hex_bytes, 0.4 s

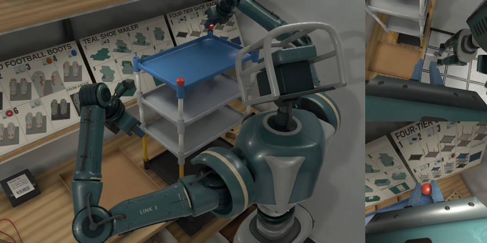R 115 529 1399, -35 73 58, 86 0 51, 25. L -135 613 772, 39 83 39, 66 4 -75, 18. Base. Camera 1127, 0 60 80, 100 1 0

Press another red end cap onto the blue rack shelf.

7607FC8B6800800800FFF800800800800800800D56800800800
